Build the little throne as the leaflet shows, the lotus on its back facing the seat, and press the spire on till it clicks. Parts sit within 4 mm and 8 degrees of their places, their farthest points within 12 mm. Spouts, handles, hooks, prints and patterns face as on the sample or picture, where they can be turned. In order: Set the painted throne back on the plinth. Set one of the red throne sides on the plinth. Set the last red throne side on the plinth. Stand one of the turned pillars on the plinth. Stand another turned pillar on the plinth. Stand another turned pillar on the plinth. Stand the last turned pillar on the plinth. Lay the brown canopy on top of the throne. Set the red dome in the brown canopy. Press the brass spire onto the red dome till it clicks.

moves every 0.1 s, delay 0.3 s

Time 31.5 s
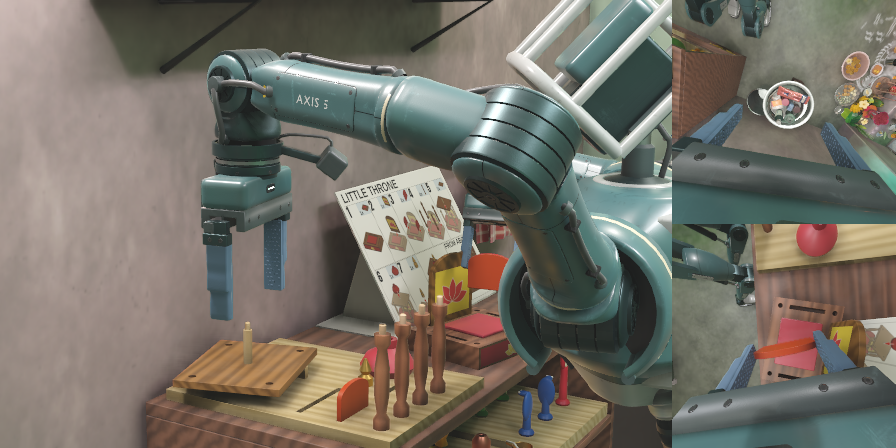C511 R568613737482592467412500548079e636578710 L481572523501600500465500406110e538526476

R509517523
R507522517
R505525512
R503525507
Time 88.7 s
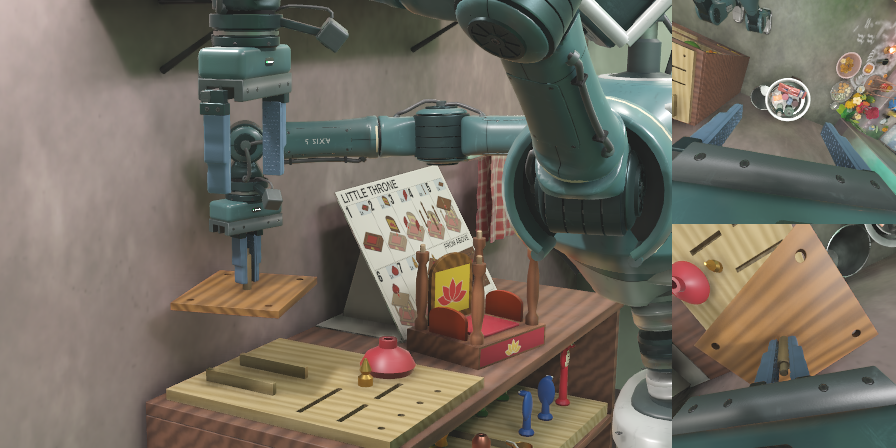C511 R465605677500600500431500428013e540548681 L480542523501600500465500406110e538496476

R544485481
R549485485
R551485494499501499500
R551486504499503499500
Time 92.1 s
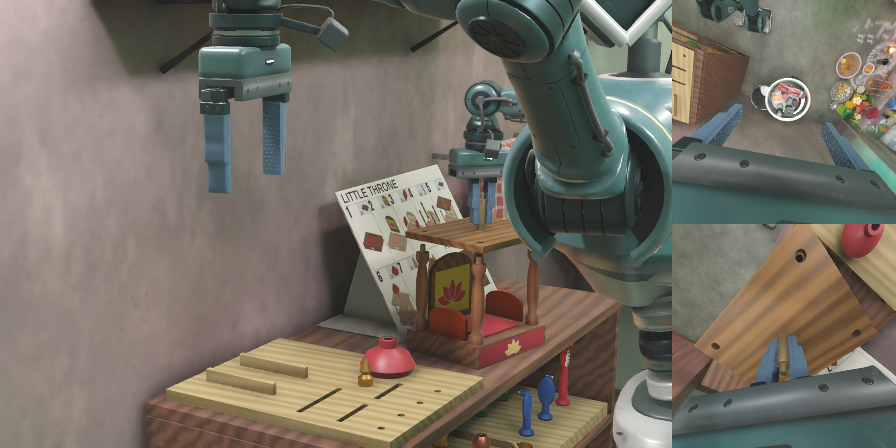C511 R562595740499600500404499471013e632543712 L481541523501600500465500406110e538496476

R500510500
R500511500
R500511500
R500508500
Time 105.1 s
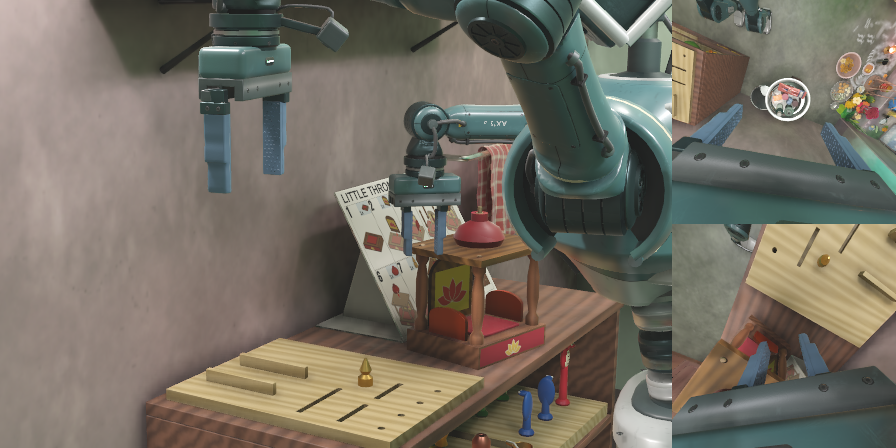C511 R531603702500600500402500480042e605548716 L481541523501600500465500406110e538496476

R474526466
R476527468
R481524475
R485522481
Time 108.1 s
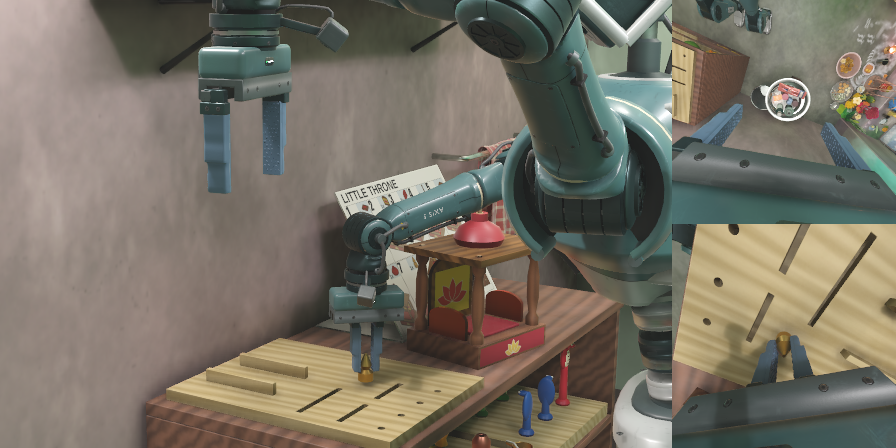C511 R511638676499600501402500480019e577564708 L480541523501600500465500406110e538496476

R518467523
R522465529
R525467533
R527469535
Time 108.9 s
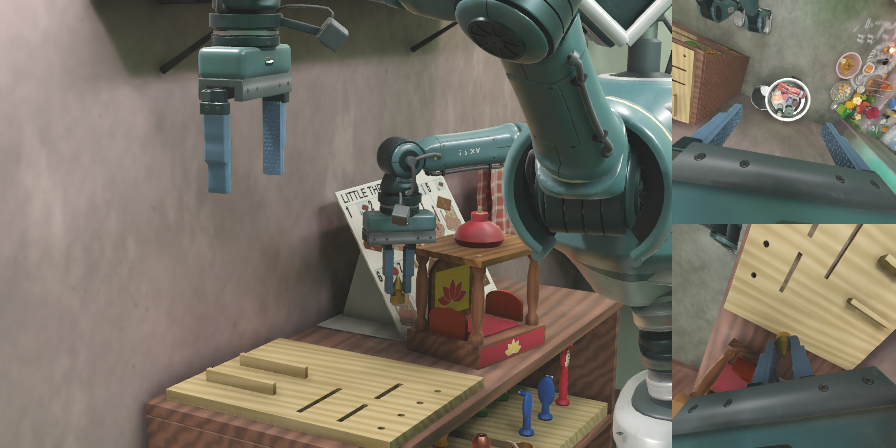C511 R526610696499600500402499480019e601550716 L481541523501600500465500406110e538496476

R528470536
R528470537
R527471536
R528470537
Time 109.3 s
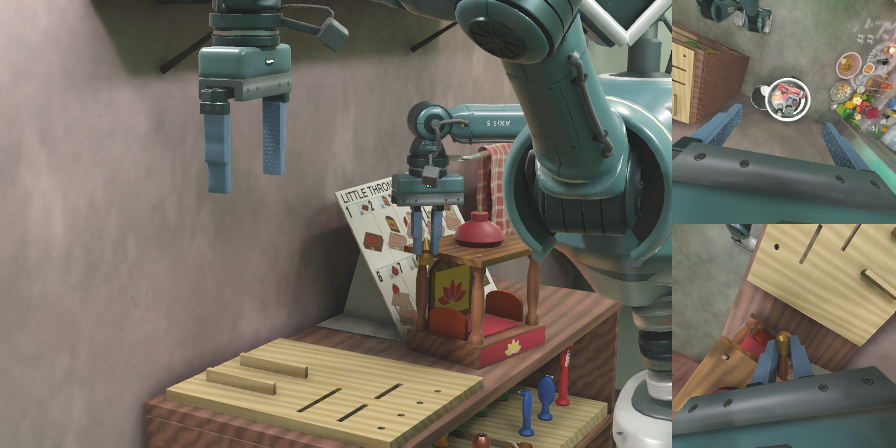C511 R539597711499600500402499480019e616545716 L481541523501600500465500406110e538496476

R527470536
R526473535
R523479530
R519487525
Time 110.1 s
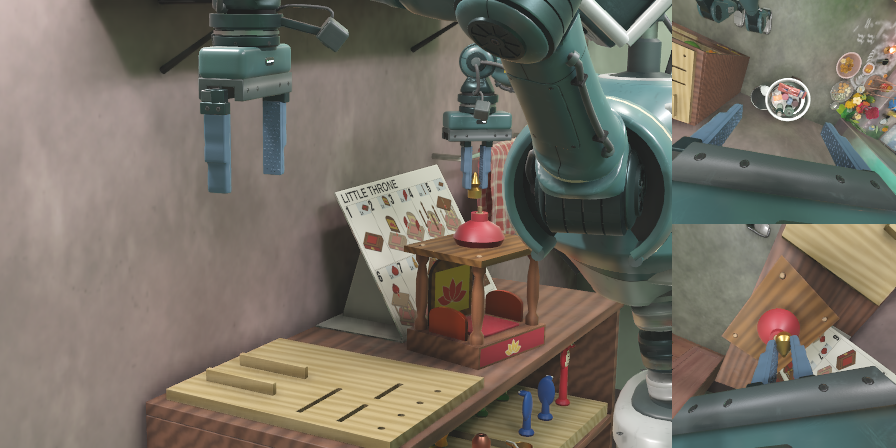C511 R560577738499600500402499480019e629542713 L481541523501600500465500406110e538496476

R500500500
R500500500
hold
hold
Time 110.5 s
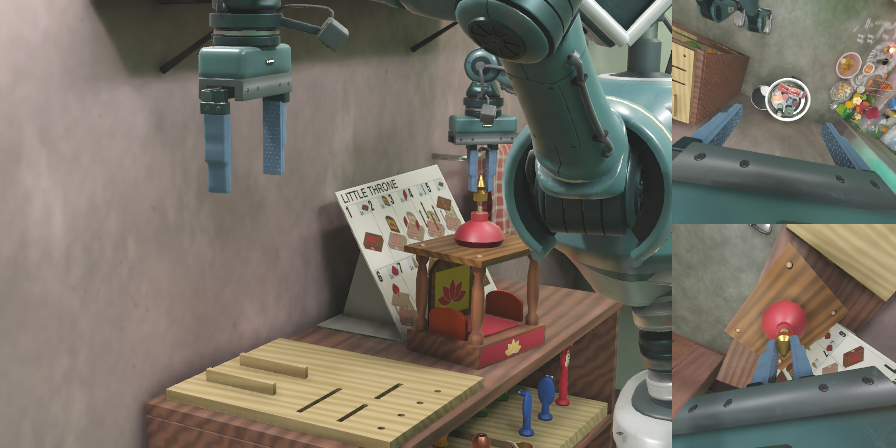C511 R562580739499600500402499480019e630542713 L481541523501600500465500406110e538496476

R499504499
R499508499
R500509500
R500509500
R501512500
R501514500
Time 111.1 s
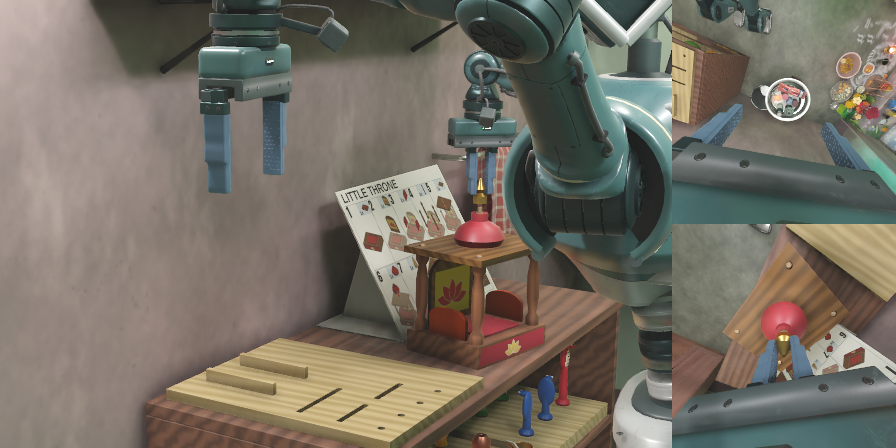C511 R561582739499600500402499480019e630542712 L481541523501600500465500406110e538496476

R500514500
R500517500499500499500
R500517500
hold
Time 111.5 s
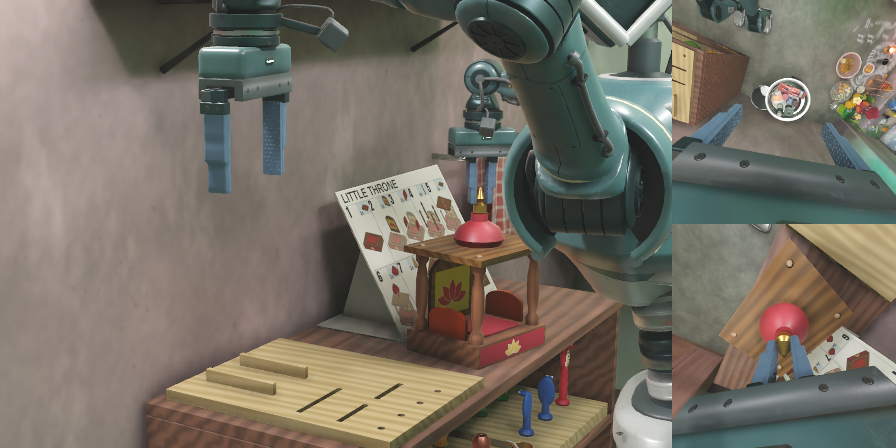C511 R561585739499600501402499480019e631542712 L481541523501600500465500406110e538496476

hold
hold
R501510501
R502505501
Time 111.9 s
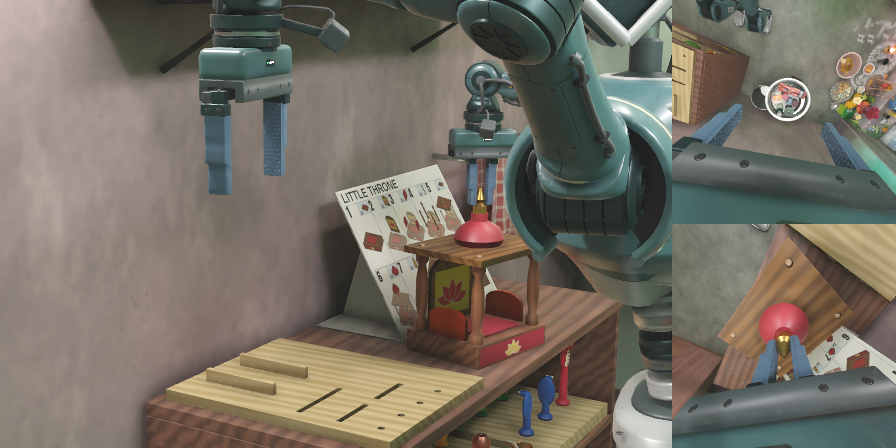C511 R561585739498600501402499480019e631542712 L481542522501600500465501406110e538496476

R501501501
R501498501
R501497501
hold
hold
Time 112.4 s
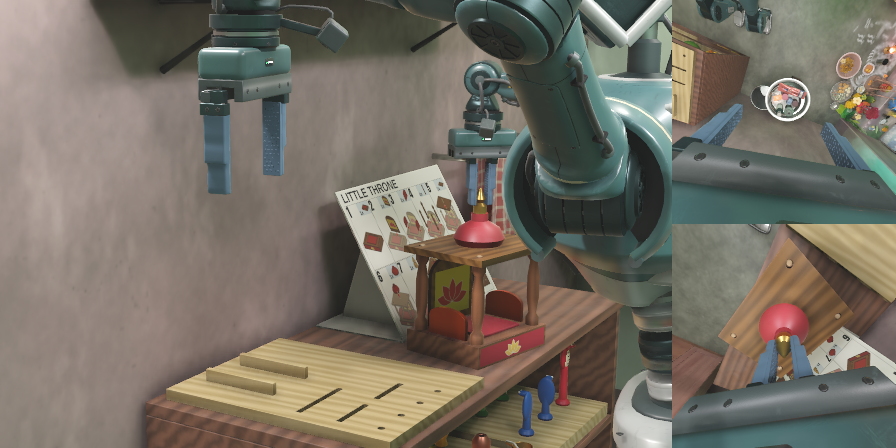C511 R562585739499600499402499480019e631542712 L481541523501600500465500406110e538496476

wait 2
R500501499
R500503499
R500502499
R500500499500500500523
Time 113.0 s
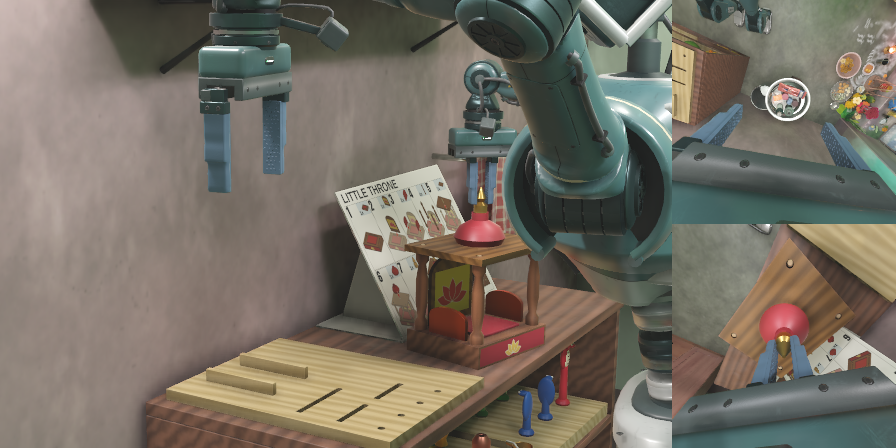C511 R562585740500600499402499480019e631542712 L480541523501600500465500406110e538496476

hold
hold
hold
R500500500
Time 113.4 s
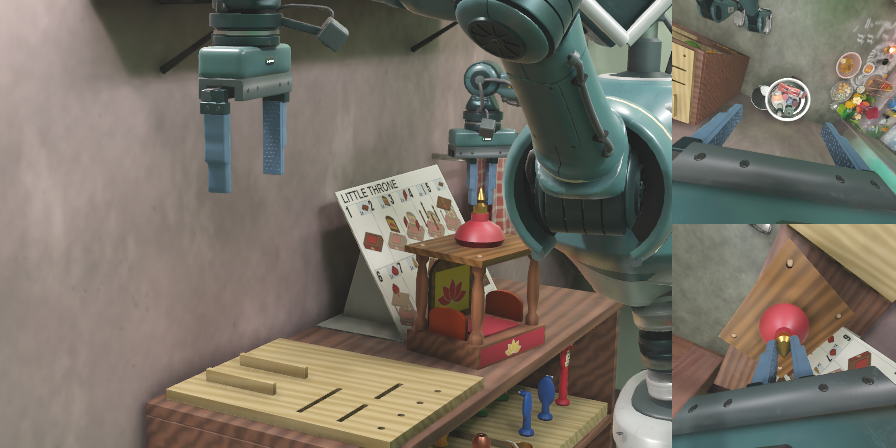C511 R562585739500600499402500480024e631542712 L481541523501600500465500406110e538496476

hold
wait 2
R500493500500500500528
R500484500
R500472498
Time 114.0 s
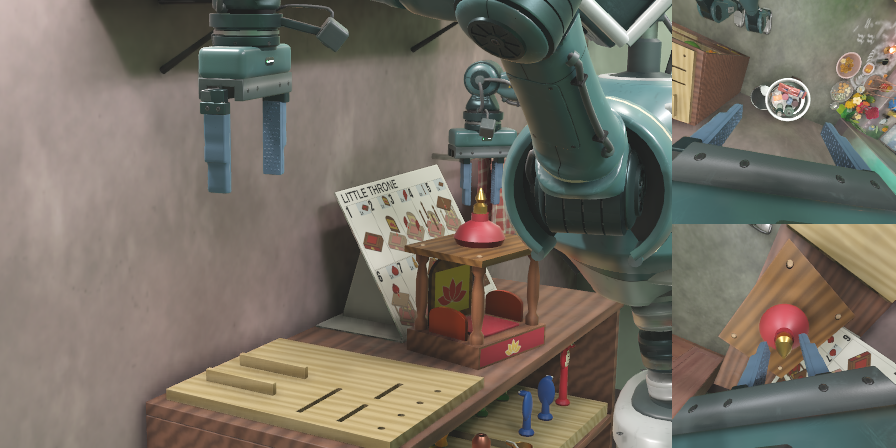C511 R562585739500600499402500480042e631542712 L481541523501600500465500406110e538496476

R499465492
R498471476
R497482460
R498492451
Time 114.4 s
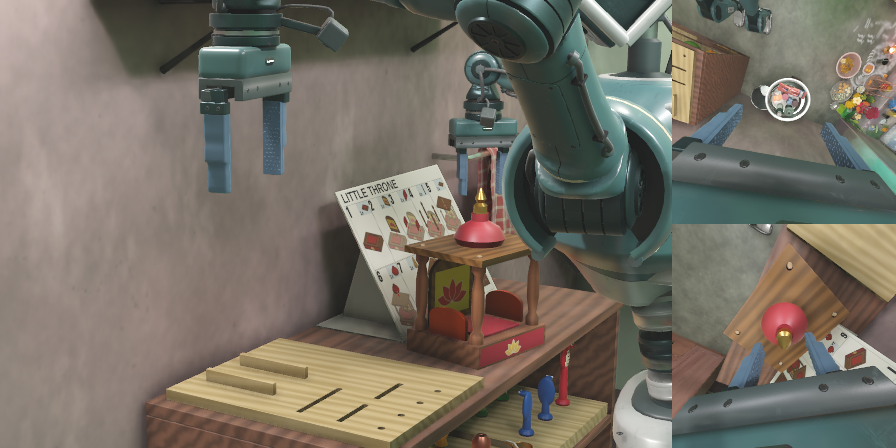C511 R562577739499600499402499480066e629542713 L481541523501600500465500406110e538496476

R498497450
R498500451
R498500456
R498501465
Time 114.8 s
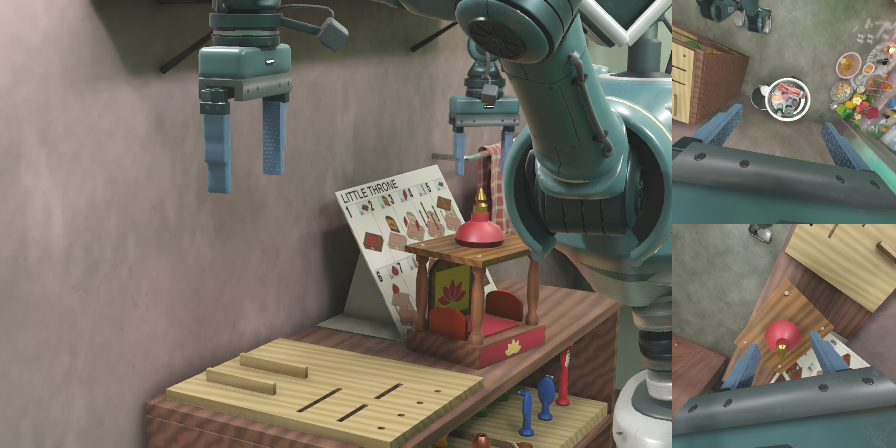C511 R560570722499600500402499480070e631541712 L481541523501600500465500406110e538496476

R499501477
R499500489
R500500496
hold
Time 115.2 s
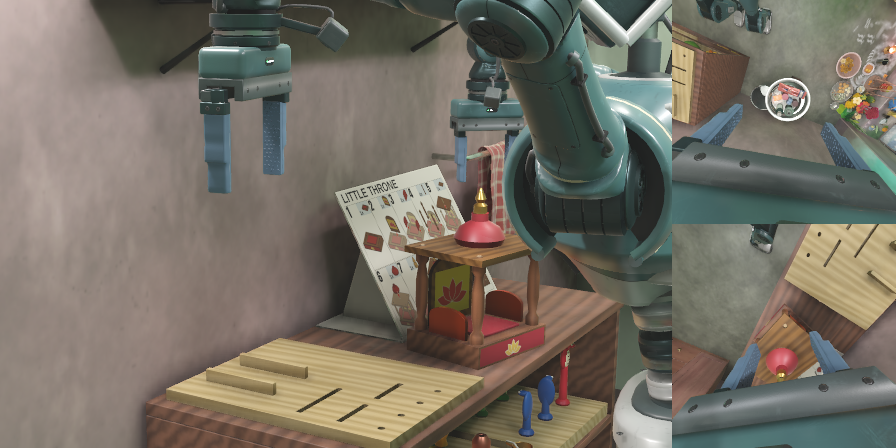C511 R559570706500600500402500480070e629541713 L481541523501600500465500406110e538496476

hold
hold
hold
hold
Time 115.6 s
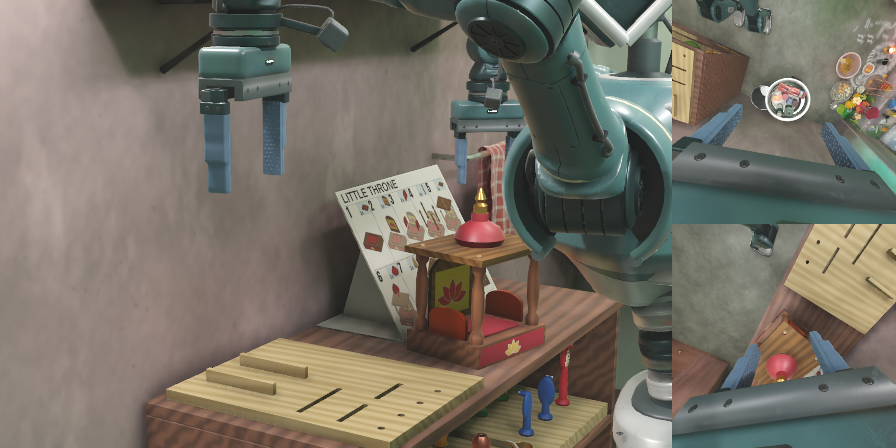C511 R559570704500600500402499480070e629541713 L481541523501600500465500406110e538496476

hold
hold
hold
hold
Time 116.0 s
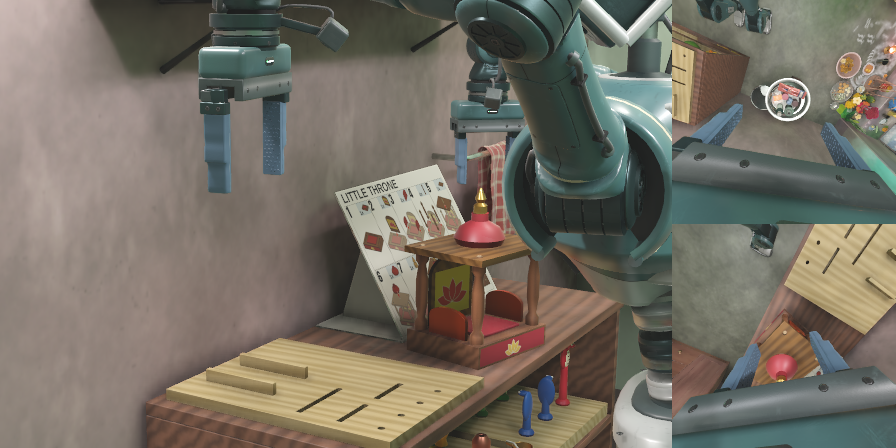C511 R559570704500600499402499480070e629541713 L481541523501600500465500406110e538496476

hold
hold
hold
hold
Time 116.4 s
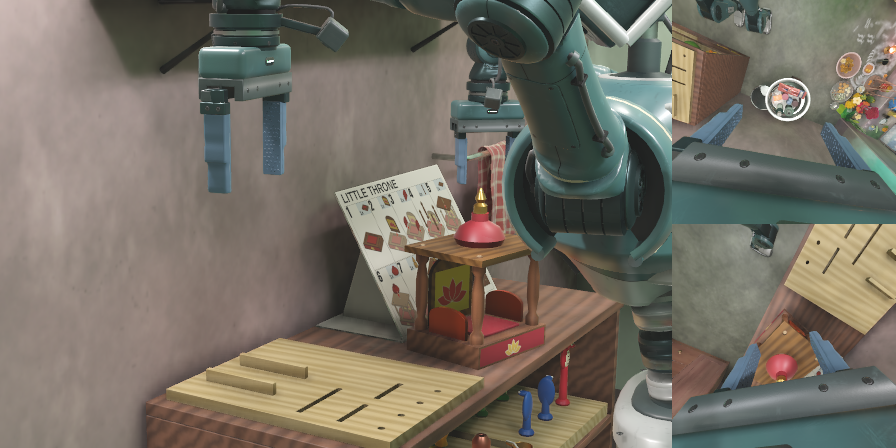C511 R559570704500600499402499480070e629541713 L481541523501600500465500406110e538496476

done
